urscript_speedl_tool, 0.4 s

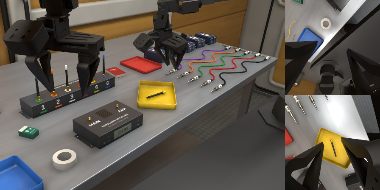R 111 339 886, 22 96 18, 57 2 -82, 39. L -130 242 482, 4 100 -1, 96 -4 -27, 66. Camera 1305, 2 46 89, 100 -5 0

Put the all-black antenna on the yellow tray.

halt
